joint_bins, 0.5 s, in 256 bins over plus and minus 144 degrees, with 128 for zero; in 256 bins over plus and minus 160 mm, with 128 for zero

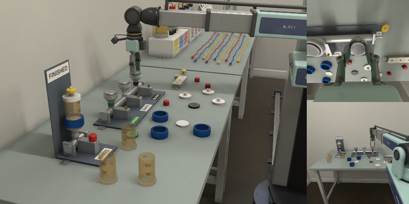R joints 78 93 152 167 0 -92 12, 207 -762 123, 0 0 -100, -100 1 0, 39. Torso joints 605. Base. Camera 1538 -229 560, -88 -30 -38, -32 95 0

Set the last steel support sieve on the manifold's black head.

128 128 128 128 128 128 128 91 128 128 128 128
